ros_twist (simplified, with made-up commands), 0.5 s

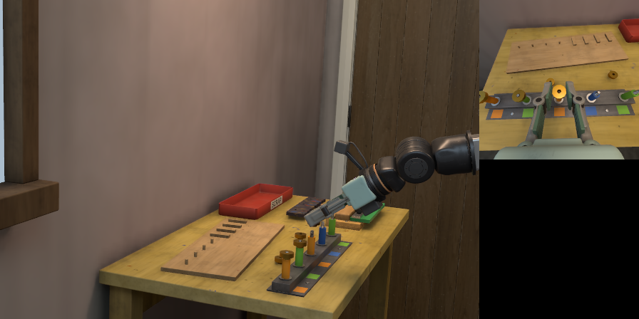R 773 84 876, 81 -1 -59, 0 -100 0, 24. Camera 415 1450 1220, 35 -92 -17, -93 -37 4

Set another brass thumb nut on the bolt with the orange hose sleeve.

twist: {linear: {x: 0.002, y: 0.005, z: -0.030}, angular: {x: 0.00, y: 0.00, z: 0.00}}
gripper: {position: 0.014}
